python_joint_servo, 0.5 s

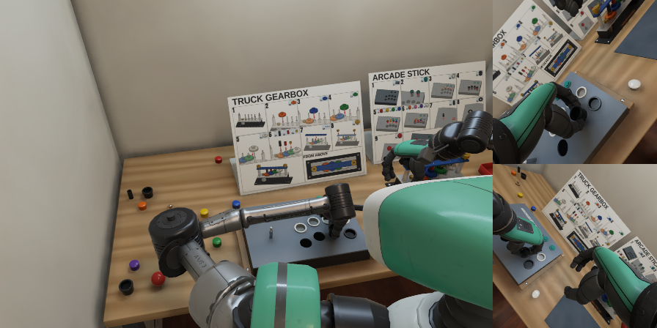R joints 116 47 -95 111 -93 60 -149, 499 -57 205, 0 0 -100, 79 61 0, 40, tips 15 19 124, 24 74 125, 6 74 125, -10 40 66, -22 39 59. L joints 76 47 -76 127 42 -87 74, 457 80 70, 0 0 -100, -100 5 0, 23, tips 15 -27 124, 24 -65 125, 7 -64 125, -10 -43 56, -22 -42 51. Torso joints 239. Base. Camera -183 212 789, 77 11 -63, 12 -99 -2
right.servo_j([2.027, 0.821, -1.664, 1.946, -1.628, 1.054, -2.606])
right.gripper.move(0.040)
right.move_thumb(0.015, 0.019, 0.124)
right.move_index(0.024, 0.074, 0.125)
right.move_middle(0.006, 0.074, 0.125)
right.move_ring(-0.010, 0.040, 0.066)
right.move_little(-0.022, 0.039, 0.059)
left.servo_j([1.329, 0.813, -1.333, 2.215, 0.726, -1.510, 1.287])
left.gripper.move(0.023)
left.move_thumb(0.015, -0.027, 0.124)
left.move_index(0.024, -0.065, 0.125)
left.move_middle(0.007, -0.064, 0.125)
left.move_ring(-0.010, -0.043, 0.056)
left.move_little(-0.022, -0.042, 0.051)
torso.move(0.239)
base.move(0.000, 0.000, 0.000)

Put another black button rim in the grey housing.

right.move_middle(0.006, 0.075, 0.125)
right.move_ring(-0.010, 0.040, 0.065)
right.move_little(-0.021, 0.039, 0.059)
left.servo_j([1.319, 0.813, -1.339, 2.214, 0.713, -1.502, 1.290])
left.gripper.move(0.008)
left.move_thumb(0.016, -0.037, 0.121)
left.move_index(0.023, -0.058, 0.123)
left.move_middle(0.006, -0.059, 0.123)
left.move_ring(-0.010, -0.042, 0.056)
left.move_little(-0.021, -0.041, 0.051)
